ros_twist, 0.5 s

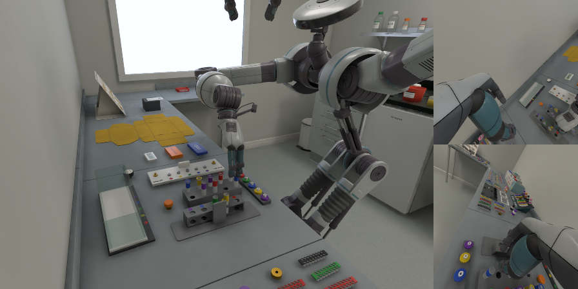R 521 268 115, 1 5 -100, 14 99 5, 21, tips 21 37 153, 34 78 155, 9 79 155. L 534 427 583, 0 0 -100, -100 0 0, 36, tips 21 -19 153, 22 -97 154, 8 -54 93. Base. Camera 704 1020 544, -15 -90 -40, -99 16 1

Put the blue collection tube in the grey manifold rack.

right_twist: {linear: {x: -0.030, y: -0.055, z: -0.009}, angular: {x: -0.01, y: -0.02, z: -0.51}}
right_gripper: {position: 0.021}
right_thumb: {thumb_x: 0.000, thumb_y: 0.000, thumb_z: 0.000}
right_index: {index_x: 0.000, index_y: 0.000, index_z: 0.000}
right_middle: {middle_x: 0.000, middle_y: 0.000, middle_z: 0.000}
left_twist: {linear: {x: 0.000, y: 0.000, z: 0.000}, angular: {x: 0.00, y: 0.00, z: 0.00}}
left_gripper: {position: 0.037}
left_thumb: {thumb_x: 0.000, thumb_y: 0.000, thumb_z: 0.000}
left_index: {index_x: 0.000, index_y: 0.000, index_z: 0.000}
left_middle: {middle_x: 0.000, middle_y: 0.000, middle_z: 0.000}
cmd_vel: {linear: {x: 0.000, y: 0.000}, angular: {z: 0.000}}
